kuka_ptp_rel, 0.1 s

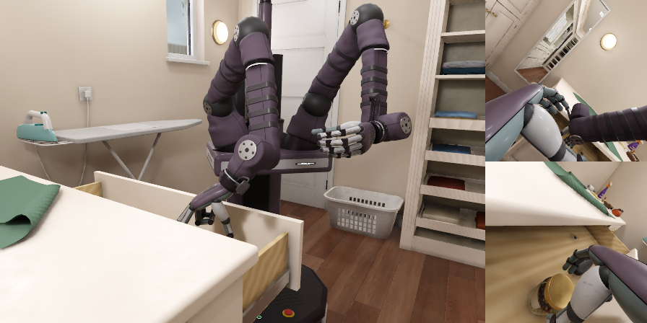R joints -27 56 -30 108 -41 48 148, 555 -287 764, 0 0 -100, -27 -96 0, 84, tips 15 -8 139, 24 91 141, 6 92 141, -9 33 69, -22 32 62. L joints -15 34 -25 131 -78 -75 99, 519 4 1016, -27 -95 -12, -96 27 0, 95, tips 15 13 139, 21 -97 141, 4 -97 140, -13 -97 136, -28 -100 121. Torso joints 499. Camera 1292 -356 1134, -95 20 -22, 20 98 1

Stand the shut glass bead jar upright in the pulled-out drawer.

R: PTP_REL {A1 -0.75, A2 -1.76, A3 -0.26, A4 0.41, A5 0.32, A6 1.25, A7 -0.93}
R: GRIP(84.3)
L: GRIP(95.5)
